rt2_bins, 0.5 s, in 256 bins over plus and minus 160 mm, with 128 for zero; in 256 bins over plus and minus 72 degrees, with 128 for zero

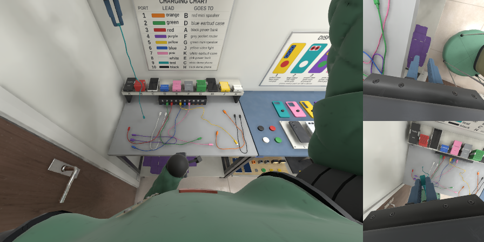R 691 118 1395, 24 8 -97, 30 -95 0, 12. L 336 -60 845, 28 -18 -94, -95 10 -30, 21. Base. Head -9 54. Camera 131 -11 1550, 57 -10 -82, -16 -99 0

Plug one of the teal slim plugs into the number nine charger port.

0 99 86 147 127 131 110 255 128 128 128 128 128 128 206 128 128 128 128 128
